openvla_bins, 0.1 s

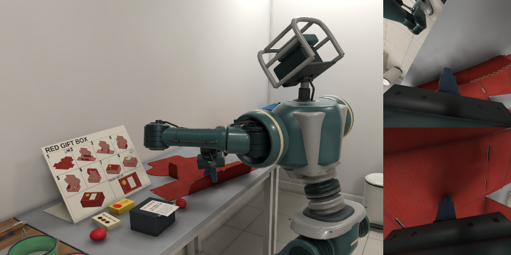R 72 221 1634, -32 94 8, -72 -19 -67, 0. L 98 220 1449, 19 86 47, -98 12 18, 0. Base. Camera 1390, -2 -97 -23

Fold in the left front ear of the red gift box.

128 128 128 128 128 128 0 121 133 121 122 97 119 0 128 128 128
